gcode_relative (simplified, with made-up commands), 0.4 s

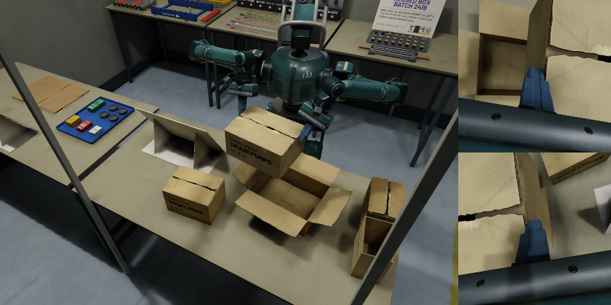R 473 -129 404, 43 8 -90, -20 -96 -18, 0. L 540 128 399, 36 -33 -88, -37 -91 19, 0. Base. Camera 1438 229 1170, -66 -29 -69, -36 93 -4

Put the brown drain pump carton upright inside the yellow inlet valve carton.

T1 G91 G1 X0.0 Y0.1 Z0.3 A0.0 B0.2 C0.0 S0.4
T2 G91 G1 X0.0 Y0.0 Z0.0 A0.0 B0.0 C0.0 S0.2
M100 (base) -0.2 16.9 0.3
